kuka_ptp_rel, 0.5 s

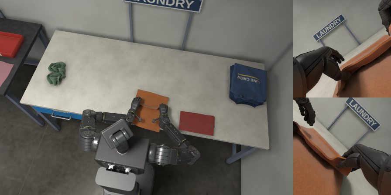R joints 17 44 -50 108 -20 -41 70, 533 -165 840, 49 9 -87, 85 15 50, 0, tips 15 33 106, 19 47 107, 4 44 107, -11 38 103, -23 40 92. L joints 46 25 -95 94 -41 -66 112, 544 8 841, 67 -18 -72, -73 5 -69, 38, tips 13 -15 105, 17 -65 105, 3 -66 105, -10 -64 102, -23 -65 91. Torso joints 755. Base. Camera -220 -154 2467, 45 6 -89, 18 -98 2

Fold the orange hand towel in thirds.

R: PTP_REL {A1 -0.05, A2 -0.06, A3 0.01, A4 -0.12, A5 -0.12, A6 0.08, A7 0.05}
R: GRIP(0.5)
L: PTP_REL {A1 0.22, A2 0.13, A3 -1.23, A4 -0.15, A5 -0.37, A6 -0.53, A7 1.17}
L: GRIP(28.1)
L: SET_thumb({thumb_x -0.6, thumb_y -5.3, thumb_z 0.2})
L: SET_index({index_x 0.0, index_y 3.5, index_z 0.0})
L: SET_middle({middle_x 0.1, middle_y 3.6, middle_z -0.2})
L: SET_ring({ring_x 0.0, ring_y 7.7, ring_z 0.1})
L: SET_little({little_x 0.0, little_y 6.2, little_z 0.0})
